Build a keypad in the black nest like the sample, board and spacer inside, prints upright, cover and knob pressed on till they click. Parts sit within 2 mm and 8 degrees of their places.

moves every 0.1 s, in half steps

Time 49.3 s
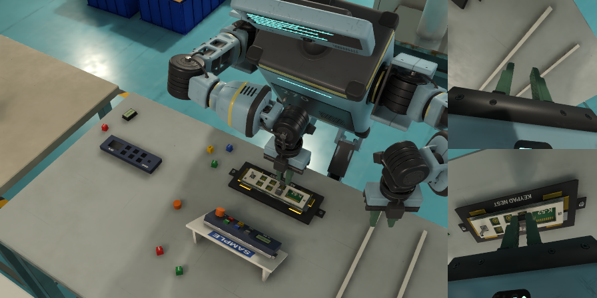C548 R531751440500600500584501446013e467693483 L583733394500600500600500495030e655696414

hold
hold
hold
R500506500499498498500
R502512499
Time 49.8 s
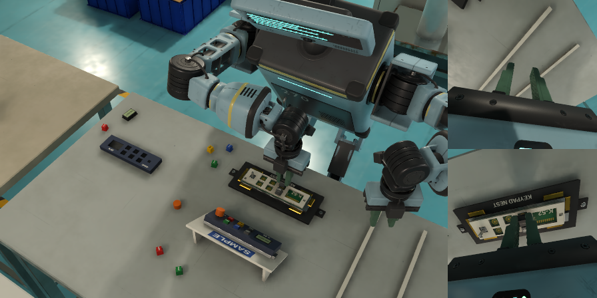C548 R531752440500600500585500447013e467694483 L583733394500600500600500495030e655696414

R499512498
R498508496
R499504498
R500504500
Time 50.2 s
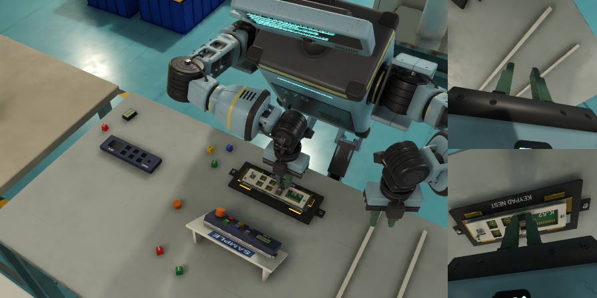C548 R531754440501600500585500447013e467695483 L583733394500600500600500495030e655696414

R501506502
R501506502
R500504500
hold
hold
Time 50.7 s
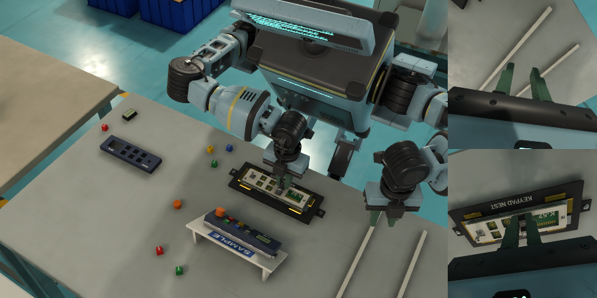C548 R531755440501600500585499447013e467696483 L583733394500600500600500495030e655696414

R500502500500500500510
R500502500500500500507
R500502500
hold
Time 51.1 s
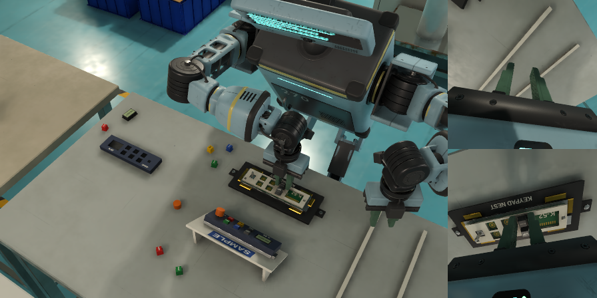C548 R531755440501600500585499447020e467696483 L583733394500600500600500495030e655696414

R498488501
R498466501
R475458513500506500500
R435466530500514500500
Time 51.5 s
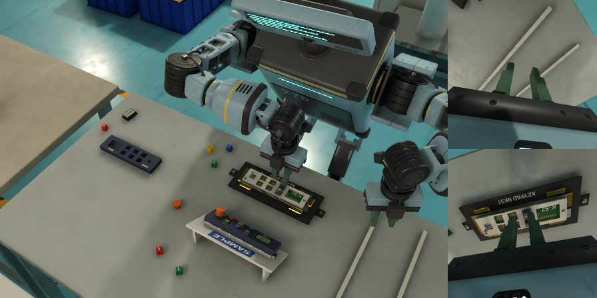C548 R529750441500600500584500446020e465693484 L583733394500600500600500495030e655696414

R403480544500522500500e418484568
R391490550502526499500e416490578
R388494554502528499500e418498586
R388496554500530500500e423506592
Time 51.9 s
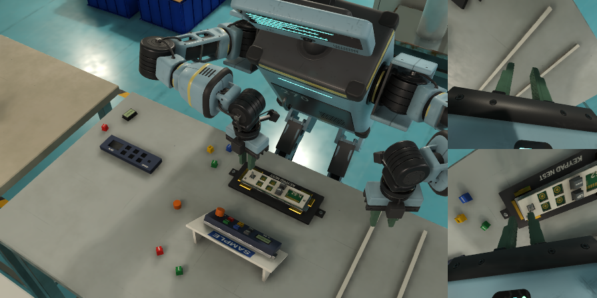C548 R503746453501600500570499429020e447691501 L583733394500600500600500495030e655696414

R388496554501532502500e432504597
R390496553501534502500e442506598
R389494551500536500500e449508604
R390498553502538499500e458512604
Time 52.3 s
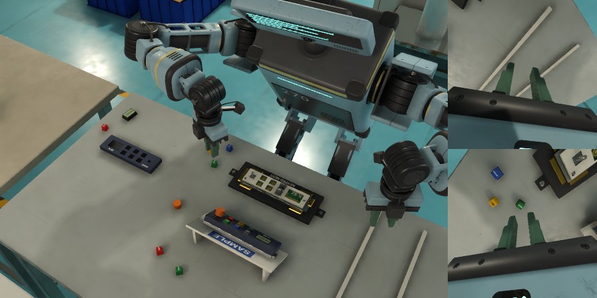C548 R479746465501600499549499413020e433693524 L583733394500600500600500495030e655696414

R388498554503538501500
R389496551501536502500
R387496552501538502500
R390496553501538502500
